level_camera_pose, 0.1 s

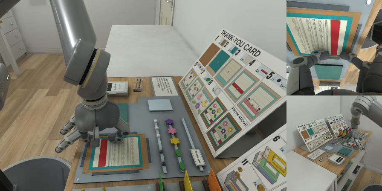R -114 428 368, -2 98 17, -100 0 -9, 28, tips 0 -25 158, 30 124 157, 0 26 160, -30 124 157. Base. Camera 436, 1 57 82, 100 -2 0
R472607342498598517400500491028t500500500i500500500m500500500r500500500 B500500500

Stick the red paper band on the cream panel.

R472606342498598517400500491026t500499500m500498500
